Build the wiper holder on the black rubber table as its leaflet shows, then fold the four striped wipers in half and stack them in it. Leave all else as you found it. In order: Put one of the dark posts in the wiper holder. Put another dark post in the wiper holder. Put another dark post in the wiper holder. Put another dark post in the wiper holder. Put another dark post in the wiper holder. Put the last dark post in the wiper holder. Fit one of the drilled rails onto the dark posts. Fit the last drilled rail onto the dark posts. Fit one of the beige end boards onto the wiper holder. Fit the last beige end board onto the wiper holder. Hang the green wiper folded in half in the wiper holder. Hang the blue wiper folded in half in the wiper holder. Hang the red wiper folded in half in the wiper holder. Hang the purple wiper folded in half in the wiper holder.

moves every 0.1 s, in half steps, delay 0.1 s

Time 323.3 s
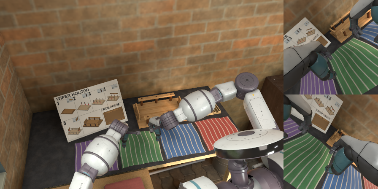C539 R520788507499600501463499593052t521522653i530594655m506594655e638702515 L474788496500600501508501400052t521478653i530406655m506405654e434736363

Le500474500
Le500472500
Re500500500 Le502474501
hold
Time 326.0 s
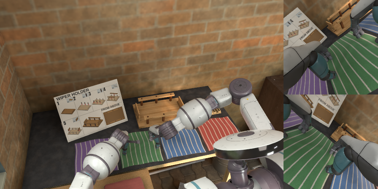C539 R520806507499600501464499593052t521522653i530594655m506594655e635713517 L474806497500600501509501400052t521478653i530406655m506405654e434734364

R500506500 L500508500
R500506500 L500506500
R500508500 L500506500
R500508500
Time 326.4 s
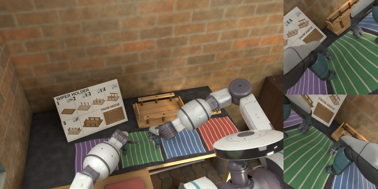C539 R520807507499600501464499593052t521522653i530594655m506594655e634714517 L474807497500600501509501400052t521478653i530406655m506406654e434734364

R500508500 L498506499
hold
L497508501
Rt500499500
hold
Lm500500501
Rm500499499
Rt500498500 Lt500500501
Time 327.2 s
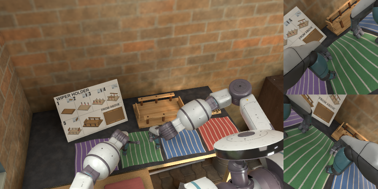C539 R520807507499600501464499593051t522522653i530594655m506594654e634715517 L474807497500600501509501400052t521478653i530406655m506406654e434734365

Rt500501501i500498500m500498500 Lt500499500i500502500m500502500
R500506500499500497500t500504500i500495500m500496500 Lt500495500i500505500m500505500
L498508499t500495500
Rt500504500i500495500m500495500 Li500505500m500505500
R500508500500500500500t500504500i500495500m500496500 Lt500495500i500505500m500506500
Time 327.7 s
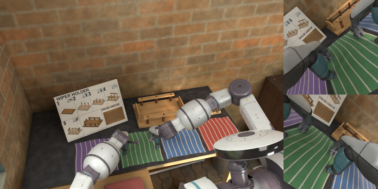C539 R520807507500600500464500593046t522525653i530592655m506590654e634715517 L474807497500600501509501400048t521478653i530410655m506409655e434734365

Rt500504500i500495500m500496500 Lt500494500i500505500m500505500
Rt500504500i500499500m500495500 L499506502i500505500m500506500
Rt500504500 Lt500493500i500505500m500506500
Rt500504500m500496500 L497508501502500501500t500492500i500505500m500506500
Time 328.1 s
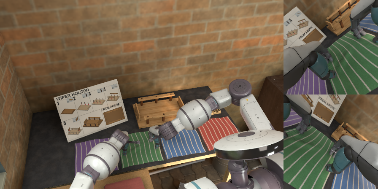C539 R520807507500600501465499594039t522529653i529591655m506585654e634715517 L474807497500600501509501400041t521476654i530415655m506414655e434734365

Rt500504500m500495500 Li500506500m500506500
Rt500505500 L497508501t500491499i500506500m500506500
Rm500495500 Lt500490499i500506500m500506500
R499508502t500506500m500495500 L497506503t500490499i500506500m500506500
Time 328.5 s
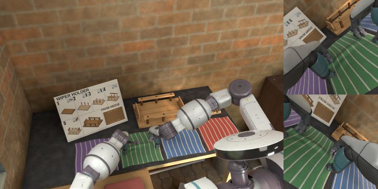C539 R520807507500600500464500593035t522530654i529592655m506580654e634715517 L474807497500600501509501400032t521474654i530422655m506421655e434734365

Rm500495500 L497506501t500491499i500506500m500507499
Rt500507499m500495500 Lt500493499i500506499m500507499
Rt500509499m500495500 L498508499t500494499i500507499m500507499
R499506502m500495500 Lt500495500i500506500m500505500
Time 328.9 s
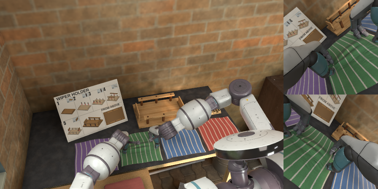C539 R520807507500600500465500594030t522533654i529592655m506574654e634715517 L474807497500600502509502400016t521465653i530429655m506428655e434734364

R500506500m500495500 Lt500494500m500505500
R500508500t500505500m500495500 Lt500494500i500505500m500505500
Rm500497500 Lt500492500i500506500m500505500
Rt500504500m500500499 Lt500491499i500506499m500505500
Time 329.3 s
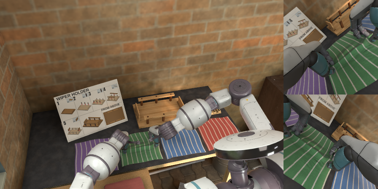C539 R520807508500600501464499593020t522540653i529590655m506571655e634715517 L474807497500600501509501400009t521464654i530435655m506434655e434734364

Rt500505500 L497506501t500489499m500505500
Rt499505500 Lt500488499
Rt499505500 Lt500490499
Rt500506499 L499508504t500489499
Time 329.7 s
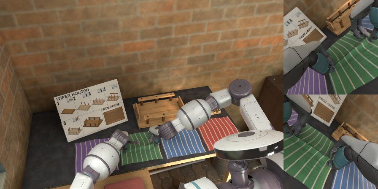C539 R520807507500600500464500593017t522544654i529591655m506571654e634715517 L474807497500600501509501400000t521459655i530438654m506439655e434734364

Rt500506499 Lt500491498i500501500
Rt500507499 Lt501483495i500507498m500504498
Lt502474491i499513495m500507496
Rt500507499 Lt503468488i499517493m501509495
Rt500508499
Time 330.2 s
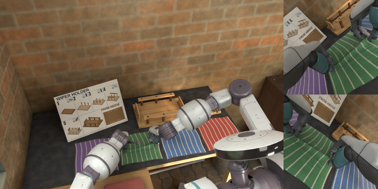C539 R520807507500600500464500593015t521546654i529591655m506571654e634715517 L474807497500600501509501400000t521457655i530439655m505440655e434734364

hold
Rt500506498i500498499
Rt501515495i500492499m500497499
Rt502523491i500487497m500494497
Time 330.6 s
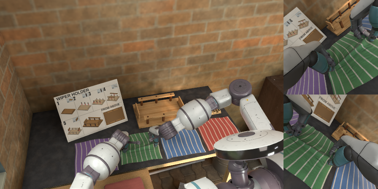C539 R520807507500600499464501593012t522548654i529589654m506571654e634715517 L474807497500600502509502400000t521456655i533443653m507440654e434734364

Rt502525490i500485497m500493497
hold
hold
Rm501492497
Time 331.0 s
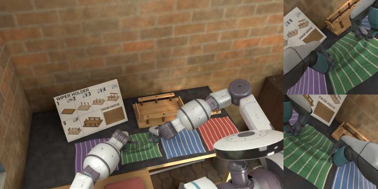C539 R520808507500600500464500593000t522557652i530579653m506571654e634715517 L474807497500600501509501400000t521456655i533443653m507440654e434734364

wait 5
R499502502 L497504503
R499500502
R500498500m500492497 L497500501
R502494501t501518492 L498496499
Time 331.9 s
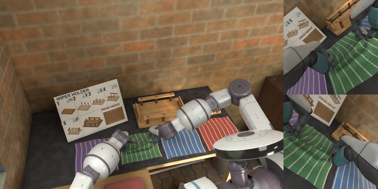C539 R520807507500600500464500593000t523557652i530579653m506571654e634715517 L474807497500600501509501400000t521456655i533443653m507440654e434734364

R502490501 L497492501
R500486500 L499488502
R500482500 L500486500
R500480500 L500484500
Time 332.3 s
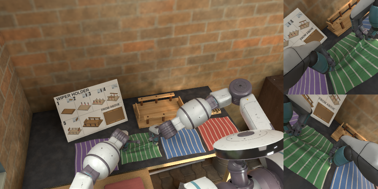C539 R520805507500600500464500593000t523558651i530579653m506571654e635714517 L474805497500600502509502400000t521455654i534442653m507440654e434734364

R502480501 L498482499
R502478501 L500480500
R502478501e501484496 L500478500
R500478500e501484496 L500480500
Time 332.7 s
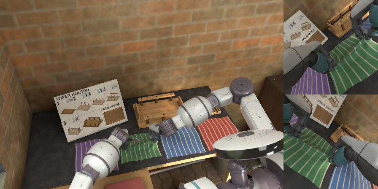C539 R520801507500600500464500593000t523558651i530579653m506571654e636712517 L474801497500600502509502400000t521455654i534442653m507440654e434733364

Re501490498 L498486499
L499498497
R499498502
hold
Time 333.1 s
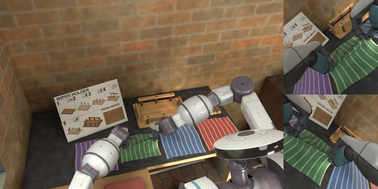C539 R520799507500600500464500593000t523558651i530579653m506571654e636710516 L473799497500600502509502400000t521455654i534442653m507440654e435732363

hold
hold
R502492501 L500492500
R502482501 L500482500
R502468501 L500468500
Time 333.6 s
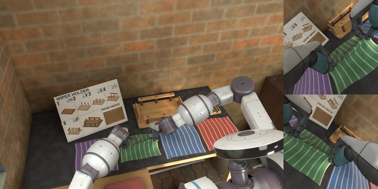C539 R520797507500600500464500593000t523558651i530579653m506571654e636709516 L474797497500600502509502400000t521455654i534442653m507440654e435732363

R502458501 L502458501
R502448501e509468493 L502448501
R503444503e514464492 L505442504497500501500
R506440507502500501500e520464493 L507442505
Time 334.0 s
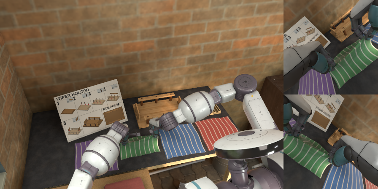C539 R520789508500600500464500593000t523558651i530579653m506571654e638706516 L474789497500600502509502400000t521455654i534442653m507440654e435730363

R512444509e522470493 L512444509
R517448513e527476495 L515448512
R520452516e531480497 L518450515
R525456520e539482498 L525456520
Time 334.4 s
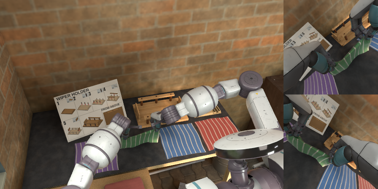C539 R523778509500600501464499593000t523558651i530579653m506571654e642700514 L477778499499600501509501400000t521455654i534442653m507440654e435727366

R529458524e542482496 L529460524
R534464528e546482496 L534462528
R537464531e549482495 L537464531
R539466532 L539466532
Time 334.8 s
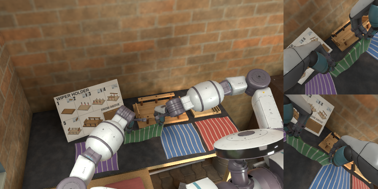C539 R529770514500600501464499593000t523558651i530579653m506571654e650696513 L483770504500600501509501400000t521455654i534442653m507440654e436723373

R542470531 L541470533
R543470533 L541470533e513472552
R545470534 L542470535e512470547
R545468534 L543468533
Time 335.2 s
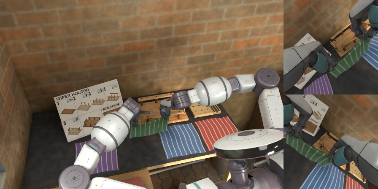C539 R538762522500600501464499593000t523558651i530579653m506571654e663694512 L492762512500600501509501400000t521455654i534442653m507440654e438717385

R543470533e552494492 L543472533
R539472532e546492492 L539472532
R534478528e541494492 L533476527
R526482521 L525482520
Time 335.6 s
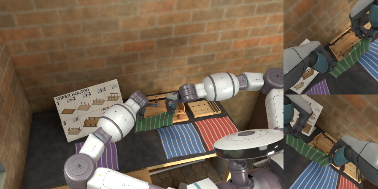C539 R545757527500600500464499593000t523558651i530579653m506571654e671693511 L500757518500600501509501400000t521455654i534442653m507440654e440713392

R518488513 L517488513
R508492507 L508492507
hold
R500500500
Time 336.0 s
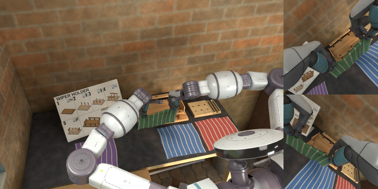C539 R549755530500600501464499593000t523558651i530579653m506571654e675693510 L503755520500600501509501400000t521455654i534442653m507440654e442711397

hold
hold
hold
hold
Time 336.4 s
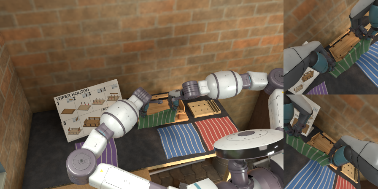C539 R549755530500600501464499593000t523558651i530579653m506571654e675693510 L503755520500600501509501400000t521455654i534442653m507440654e442711397

hold
hold
hold
R504500508 L502500507
R510500514 L507500515
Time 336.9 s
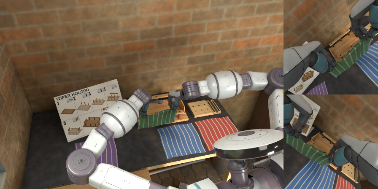C539 R549755530500600501464499593000t523558651i530579653m506571654e675693510 L503755520500600501509501400000t521455654i534442653m507440654e442711397

R514500525 L512502526
R520500533 L515502533
R523500541 L518502543
R526500546e527508497 L520500548
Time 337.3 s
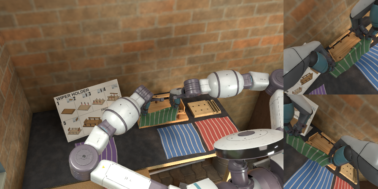C539 R552755535500600500464500593000t523558651i530579653m506571654e678695510 L505755526500600501509501400000t521455654i534442653m507440654e444711402

R527500548502498501500e529508496 L523500551
R527500548e527508497 L522500551e524490545
R524500550e522512498 L519500552e523488547
R520500550e515512499 L516500553e522492544
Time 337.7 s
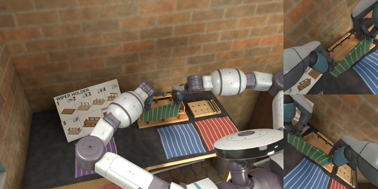C539 R557755546500600501463499593000t523558651i530579653m506571654e684697510 L510755537500600500509500400000t521455654i534442653m507440654e449708414

R515502552e510512502 L514502554e524498545
R510504553e504510501 L509504555e521500542
R507504556e500510504 L507502554e525502541
R506504553e499510504 L505502555502502501500e525498541
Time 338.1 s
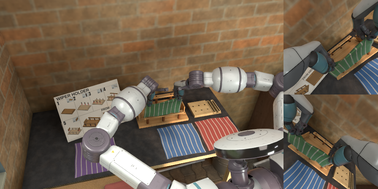C539 R559756555500600501463499593000t523558651i530579653m506571654e685699510 L512756547500600500509500400000t521455654i534442653m507440654e453708421

R504506551e496512505 L503504555
R504510546e496512505 L504508551
R503520537e500514504 L504516542
R503530527e495516507 L503524533
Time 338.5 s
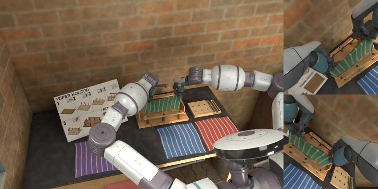C539 R560758566500600501464499593000t523558651i530579653m506571654e683702511 L514758558500600500508500400000t521455654i534442653m507440654e459709431

R501540513e500520506 L501536520
R500546506e500520506 L500544511
R499550504e500522506 L498552506
R498550506e500522506 L499554504
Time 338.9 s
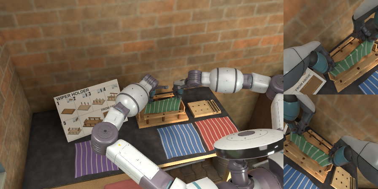C539 R560766568500600501463499593000t523558651i530579653m506571654e683705512 L514765561500600501508501400000t521455654i534443653m507440654e460711433

R498550512e497526507 L497554507
R497548518e493524508 L496548516
R495546526e491520507 L495546526
R493540531501500503500 L493544531502500501500
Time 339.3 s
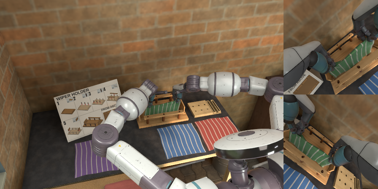C539 R560777571500600501463499593000t523558651i530579653m506571654e682710514 L513776564500600501508501400000t521455654i534443653m507440654e461717436

R492540533503500503500 L491540535504500500500
R493540536506500502500 L491542535506500500500
R492538538507500503500 L490538537508500501500
R492536538507500503500 L492538538508500501500
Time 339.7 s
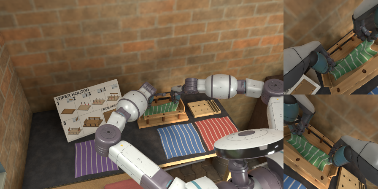C539 R558784578499600503463497593000t523558651i530579653m506571654e679714516 L511783571500600503508503400000t521455654i533443653m507440654e462721439

R494534532506500502500e487516506 L492534533506500500500
R494528528506500502500e488512504 L493530529506500500500e507514509
R496520522e492510504 L493522523e508512512
R496514516504500501500 L496514516504500501500
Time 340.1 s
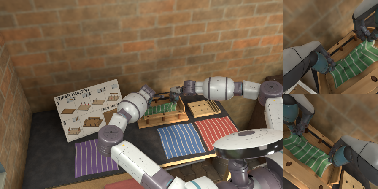C539 R556790584497600507463492593000t523558651i530579653m506571654e677718517 L510790577500600508508508401000t521455654i533443653m507440654e464726442

L499508508
hold
hold
R500500500
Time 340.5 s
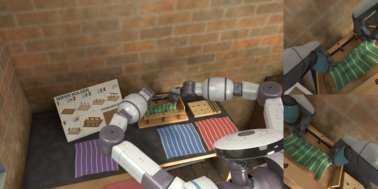C539 R556791586497600508463491593000t523558651i530579653m506571654e676719517 L510792579499600509508509401000t521455654i533443653m507440654e465727443

hold
hold
R501502503502500501500 L499500502
R501502503 L499502504502500501500
R500504504504502501500 L498504506504500500500
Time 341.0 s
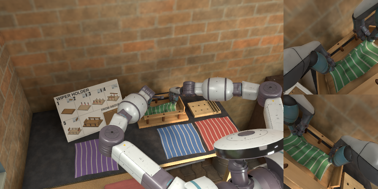C539 R556792586497600508463491593000t523558651i530579653m506571654e676719517 L510792579499600509508509401000t521455654i533443653m507440654e465727443

R497506507506502502500 L497506507506500500500
R496508509506500502500 L497506507506500500500
R498508510506500502500 L499506508506500500500
R499506508506500502500 L499506508506500500500
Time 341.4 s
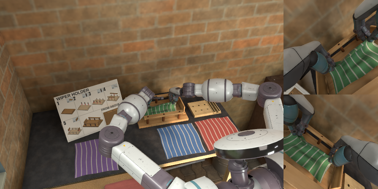C539 R556793587496599512464488593000t523558651i530579653m506571654e676721518 L509793580499599512508512401000t521455654i533443653m507440654e465728443

R499506508506500502500 L499506508506500500500
R499506508506500502500 L496506509506500500500
R499508508506500502500 L496508509506500500500
R497510507506500502500 L497510507506500502500
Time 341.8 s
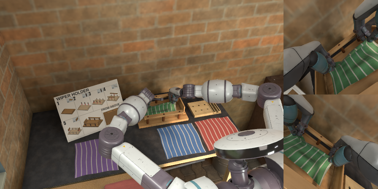C539 R555794589494599515464484592000t523559651i530579653m506571654e676722518 L509794582499599516509516402000t521455654i533443653m507440654e465730443

R497510507506500502500 L497510507506500502500
R499510508505500504500 L499508508506498500500
R499508508505500504500 L499508508506498500500
R499508508e497504501 L499508508
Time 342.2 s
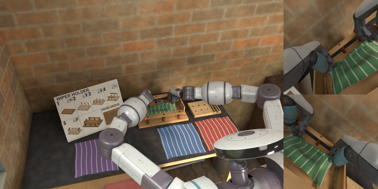C539 R555796591492598519465480591000t523559651i530579653m506571654e676724518 L508796584498598520509520402000t521455654i533443653m507440654e465732443

R497510507504500501500e496500500 L497510507504502501500e500504500
R498510506504500501500 L498510506504502500500e500502500
R500510506504500501500 L496510505504500500500
R500504504504502501500 L499504504
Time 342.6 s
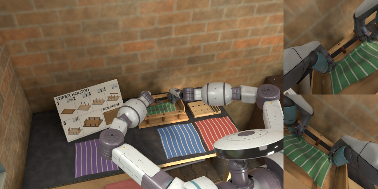C539 R554798593491597521465477591000t523559651i530579653m506571654e676725518 L508797586498597523508523403000t521455654i533443653m507440654e465733444

L499504502
hold
hold
hold
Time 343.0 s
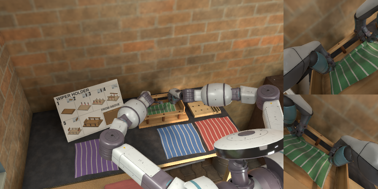C539 R554798593491597523466475591000t523559651i530579653m506571654e676726518 L508798586498597524509524403000t521455654i533443653m507440654e465734444

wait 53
R499500502t501515493 Lt503472490i495511495m500506496
Rt500504497i500496499m500497498 L501500498t502483493i496503498m499498498
R499500504t499487501i500499501m500505500 L501500496t502500498i498488501m499487500
R500498504t498478502i500501501m500509500 L500500494t503509499i500485500m500483501
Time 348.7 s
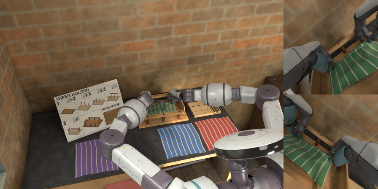C539 R554798593491597523466475591000t523559651i530579653m506571654e676726518 L508798586498597524509524403000t519455654i529440654m506439654e465734444

R500498504t497476503i500502502m500511501 L500498494t503510500i500479501m500482502
R499498504t499485502m500507501 L502496494t501511501i500483500m500482502
R499500504t500495501m500503501 Lt500504500i500492500m500484501
R499500504 L501498503m500486501
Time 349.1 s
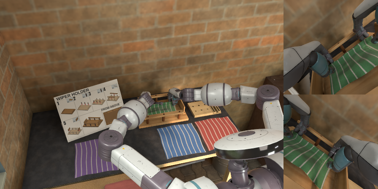C539 R554798594491597523466475591024t521535653i530581655m505579654e675726518 L508797584498597524509525403022t521464653i530419655m506424653e464734442

R499498504 L500498504i500501500m500489502
R499496502 L500496504m500490502
R500490500m501502500 L499490504m500492502
R501486498 L499484502m500494502
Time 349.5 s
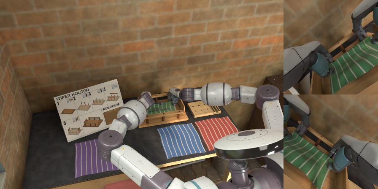C539 R554797594491597523466475591024t521536654i530581655m505580655e675726518 L508797584498597524509524403026t522464653i530419654m506417654e464734442

R501478498m501500500 L501476498500500500500m499496502
R501474496m500499500 L503472497m499498502
R501480498 L501478498m499501501
Rm499499500 Lm500506499
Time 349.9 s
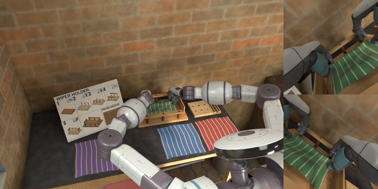C539 R554793594491597523466475591025t522536654i530581655m507581655e676724518 L508793584498597524509525403028t522464653i530420654m506412656e463732442

R500500500 Lm500507498
hold
hold
R501488498 L501490496
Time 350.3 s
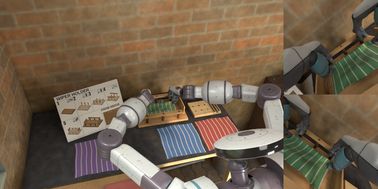C539 R554792594491597523466475591024t522536654i530581655m506580655e676723518 L508792584498597524509524403025t522465653i530420654m505419654e463731441

R500478494 L502478494e498480495
R501466492 L504466491
R501464492e504474495 L504462489e497484497
R501474496 L501474492e496488494
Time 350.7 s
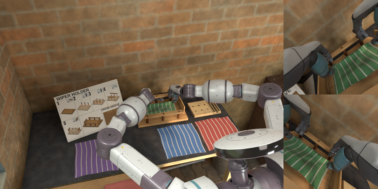C539 R554788593491597523466475591024t522536654i530580655m506580655e677722517 L509788583498597525509525404025t522464653i530420654m505419654e463728441

hold
hold
hold
R500500500
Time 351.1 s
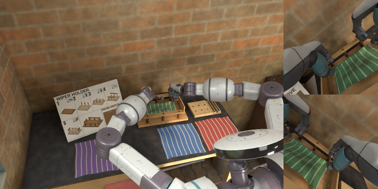C539 R555785592491597523466475591024t522536654i530580655m506580655e677719517 L509785582498597524509524403025t522464653i530420654m505419654e462727440

R501496496498498499500t500498500i500502500m500503500 L501496496498500499500t500505500i500495500m500496500
R503490493494498498500t500494500i500506500m500506500 L505492493494500500500t500508500i500492500m500492500
R507482488491498495500t500491500i500509500m500509500 L507484486489500500500t500511500i500489500m500489500
R510476478488500493500t500489500i500511500m500511500 L512478479487500500500t500510500i500490500m500490500
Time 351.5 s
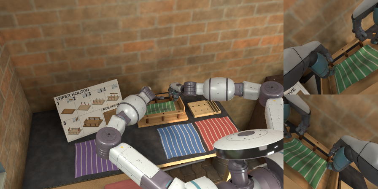C539 R555785592491597521465477591028t521534654i530582655m506583655e678719517 L509784581498597523509523403032t521468653i530416654m505416654e462726440

R517474466489500496500t500491500i500509500m500509500 L517476466490500498500
R522476453491500496500e525478490 L523478451492500499500
R528482442493500497500e535478487 L527482440492500499500
R531484435493500497500e537480486 L531484435492500499500
